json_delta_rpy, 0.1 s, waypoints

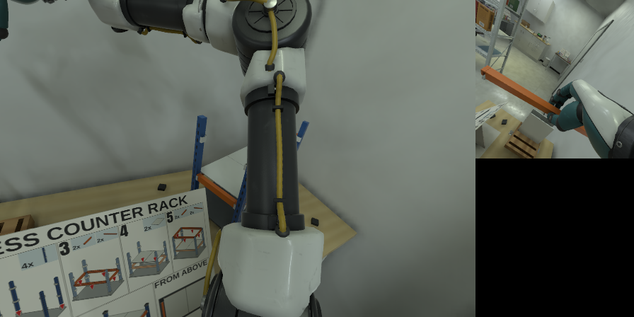R 525 -276 468, 14 34 -93, 58 74 35, 9, tips 15 34 124, 24 58 126, 5 59 125, -9 41 58, -20 38 54. Base. Head -76 29. Camera 114 -93 555, 10 -85 -52, -95 -23 20

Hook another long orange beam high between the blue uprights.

{"arm": {"position": {"x": 3.9, "y": 1.5, "z": -1.0}, "rotation": {"roll": -0.6, "pitch": -0.3, "yaw": 0.1}, "grip": 0.00, "thumb": {"thumb_x": 2.3, "thumb_y": 19.6, "thumb_z": -7.3}, "index": {"index_x": -1.3, "index_y": -9.4, "index_z": -3.5}, "middle": {"middle_x": 0.5, "middle_y": -7.6, "middle_z": -3.9}, "ring": {"ring_x": -0.1, "ring_y": 0.2, "ring_z": -0.5}, "little": {"little_x": 0.5, "little_y": -0.1, "little_z": 0.3}}, "base": {"forward": -14.1, "left": -4.0, "turn_left": -1.9}, "head": {"pan": 0.6, "tilt": 0.5}}
